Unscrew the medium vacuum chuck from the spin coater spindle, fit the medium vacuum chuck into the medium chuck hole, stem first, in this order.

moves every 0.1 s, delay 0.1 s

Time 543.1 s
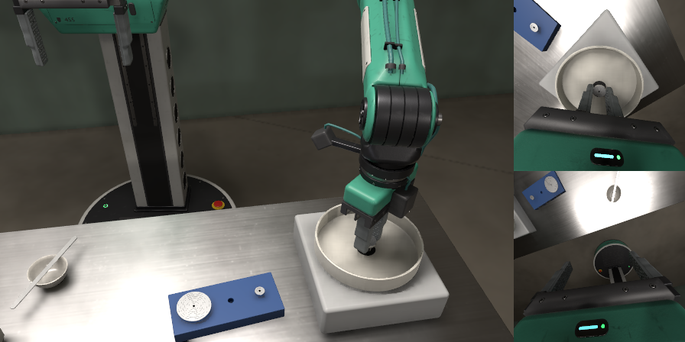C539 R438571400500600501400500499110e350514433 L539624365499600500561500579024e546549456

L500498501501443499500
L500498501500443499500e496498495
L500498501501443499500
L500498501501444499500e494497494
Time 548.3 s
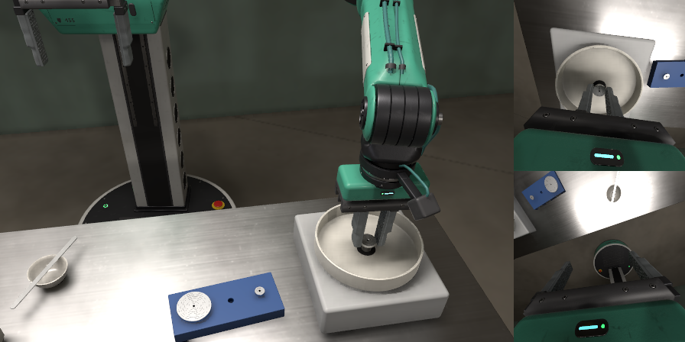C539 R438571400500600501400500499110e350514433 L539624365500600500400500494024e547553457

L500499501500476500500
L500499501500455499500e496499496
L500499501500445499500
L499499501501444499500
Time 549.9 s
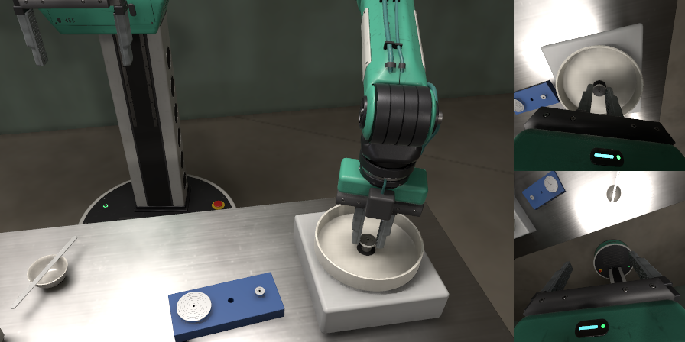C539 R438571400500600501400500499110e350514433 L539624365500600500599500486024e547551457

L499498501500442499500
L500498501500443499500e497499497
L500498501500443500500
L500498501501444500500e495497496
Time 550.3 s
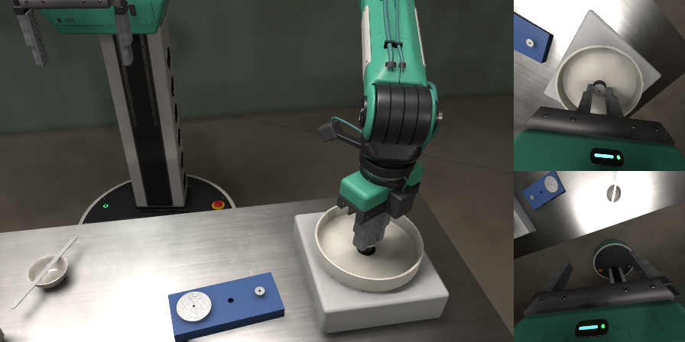C539 R438571400500600501400500499110e351514433 L539624365500600500576500565024e547549457

L500498501501443499500
L500498501501443499500
L500499501501444499500e495500495
L500499501501443499500
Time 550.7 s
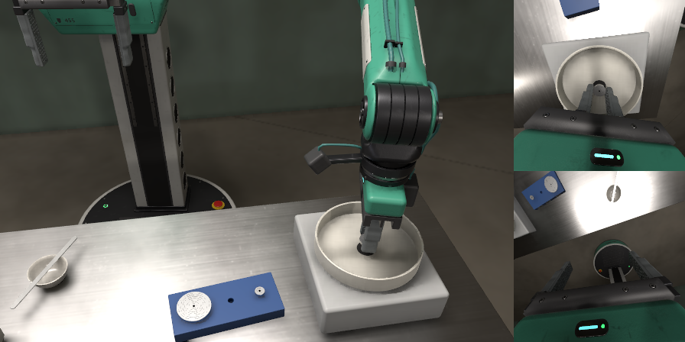C539 R438571400500600501400500499110e350514433 L539624365500600500503500600024e546548456

L500499501501443499500e495498496
L500499501501442500500
L500499501501443500500e494495495
L500499501501447499500
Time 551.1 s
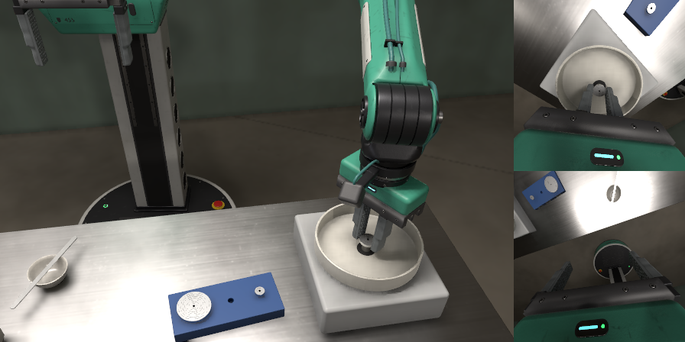C539 R438571400500600501400500499110e351514433 L539624365499600500428500569024e546547456

L500499501500466499500
hold
L500499501500498500500
hold
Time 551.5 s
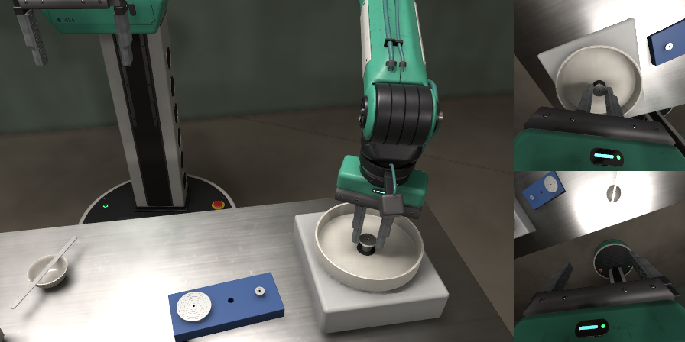C539 R438571400500600501400500499110e351514433 L539624365500600500406500535024e545545456

hold
L500499501500501500510
hold
hold
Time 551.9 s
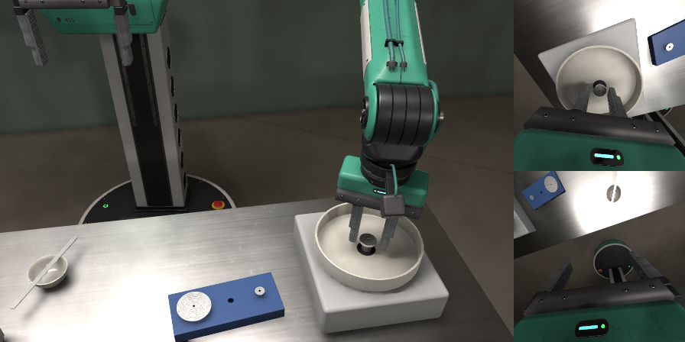C539 R438571400500600501400500499110e350514433 L540624365500600500406500535034e545545455

hold
L498498502500504499500
L498498502499523500500
L498498501499544500500
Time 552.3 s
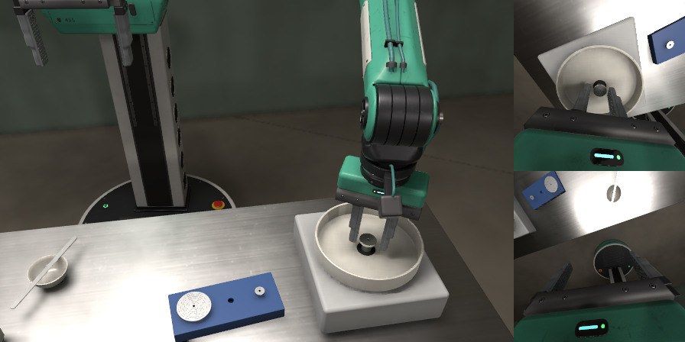C539 R438571400500600501400500499110e350514433 L539624365500600500409500541034e545545455

L500499501499554500500e498505498
L499498501499557500500
L499497501499557500500
L499498502500557500500e497506496
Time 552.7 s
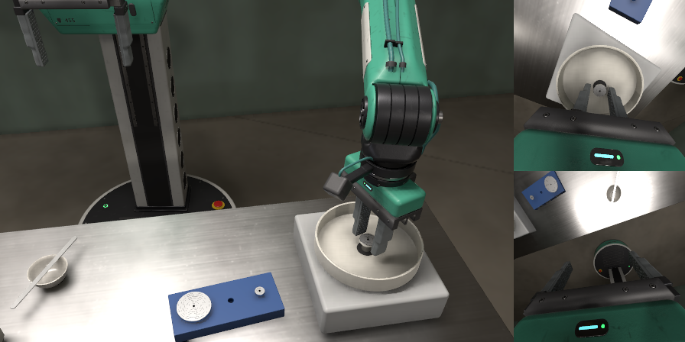C539 R438571400500600501400500499110e350514433 L539623364500600500465500594034e546547456

L499499502500557500500
L498499501499556500500e497505495
L499499501499557500500
L499498501499556500500e497503496
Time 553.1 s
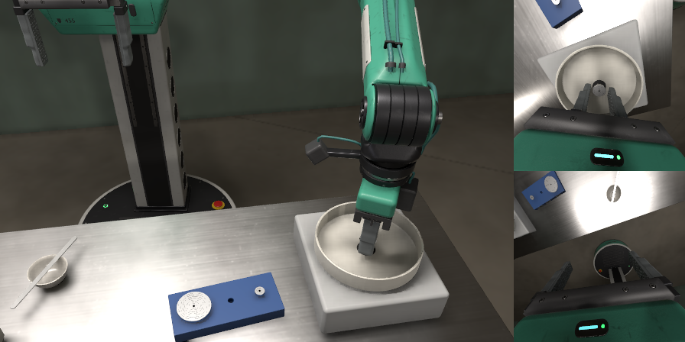C539 R438571400500600501400500499110e350514433 L539624365500600500546500589034e546548456

L499498502500557500500
L499498501500557500500
L499499501499557500500e497503496
L499499501499557500500
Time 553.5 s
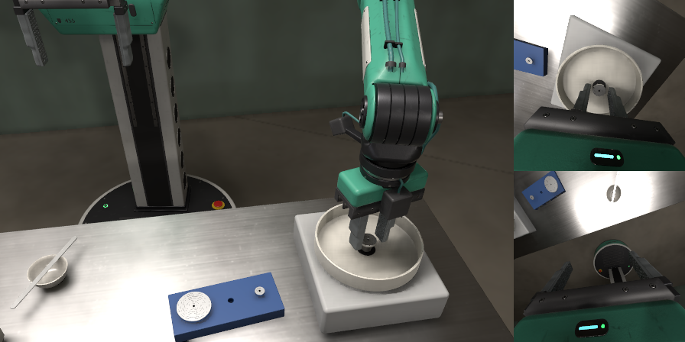C539 R438571400500600501400500499110e350514433 L539624364500600500597500525034e546550457

L499498502499557500500
L499499502500557500500
L499498501499556500500e497504496
L499498501499556500500
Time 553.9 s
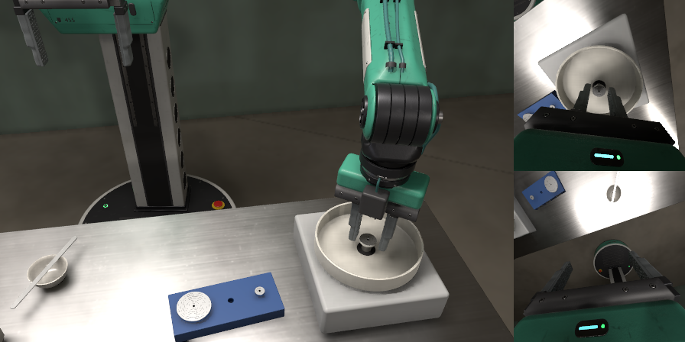C539 R438571400500600501400500499110e350514433 L539624364500600500584500446034e547551457

L499498502499557500500e497501496
L499498502500557500500
L499498501499557500500
L499499501499557500500e497504496
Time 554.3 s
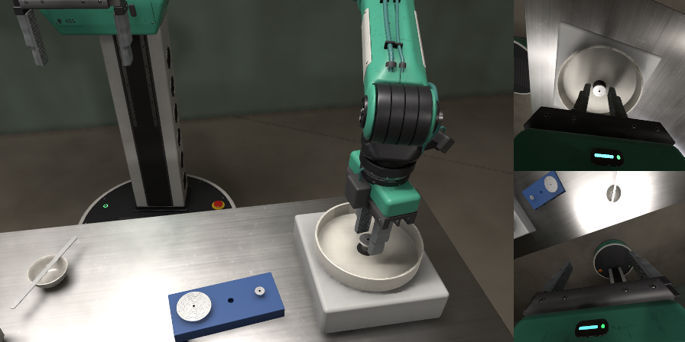C539 R438571400500600501400500499110e350514433 L539623365500600500515500401034e547551457

L500499501499556500500
L499498501499556500500
L499499502499556500500e498504498
L499499501499558500500
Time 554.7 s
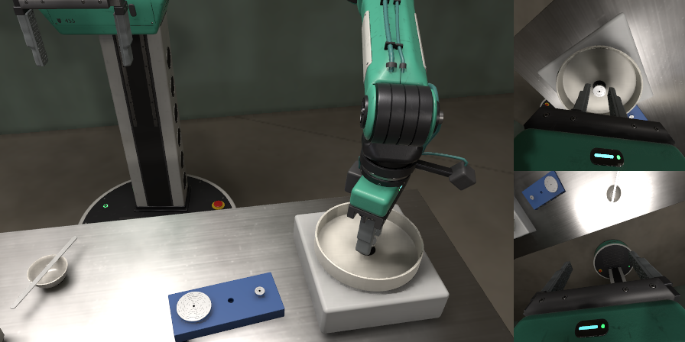C539 R438571400500600501400500499110e350514433 L539624365500600500437500422034e547553457

L499498501499557500500e496501495
L499499501499553500500
L499498501499533500500
L499498502500513500500
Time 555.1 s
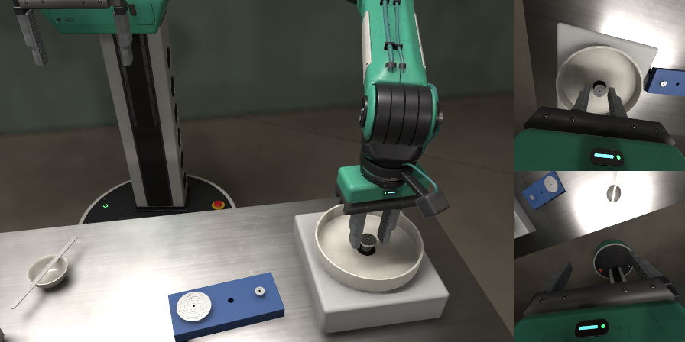C539 R438571400500600501400500499110e350514433 L539624364500600500401500489034e547553457

hold
L499499501500500500466
L499499501
hold
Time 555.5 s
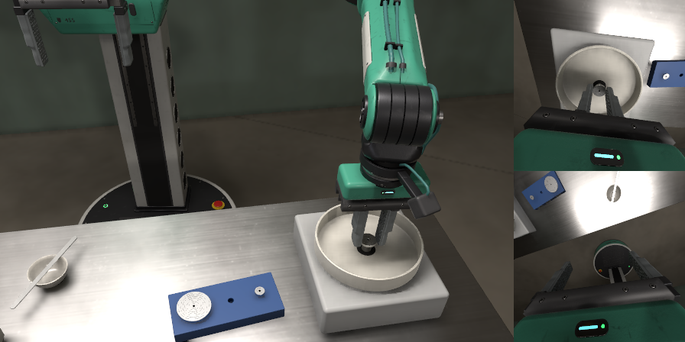C539 R438571400500600501400500499110e350514433 L539623365500600500400500494024e547553457

hold
L500499501500496500500
L500499501500476499500
L500499501500455499500e496499496
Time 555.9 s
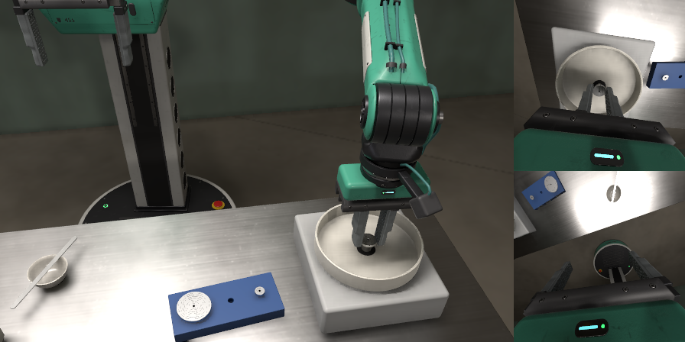C539 R438571400500600501400500499110e350514433 L539623365500600500401500488024e547553457

L499499501501446500500
L499499501501443499500
Re502503499 L499498501501443499500e496499496
L499498501501444499500
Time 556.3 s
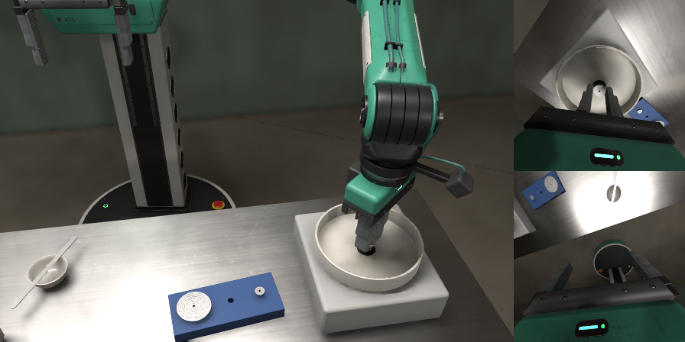C539 R438571400500600501400500499110e350514433 L539623365500600500439500421024e547553457

L499498501501443499500e495497496
L499498501501442499500
L499498501501443500500
L499498501501443500500e496499497
